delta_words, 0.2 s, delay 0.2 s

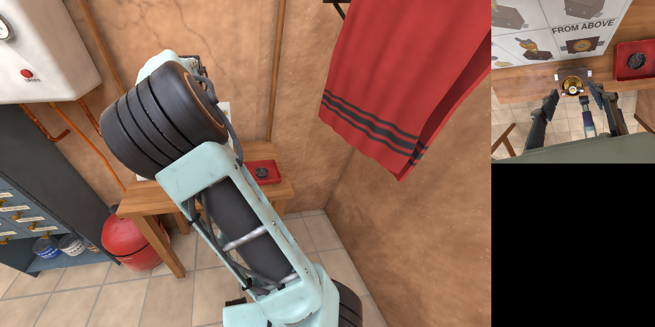R -149 399 505, 0 100 -1, 96 1 28, 71. Base. Camera 558, 0 66 75, 100 0 0

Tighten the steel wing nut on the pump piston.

R up 3 tipaway 0 open 3 B500500500
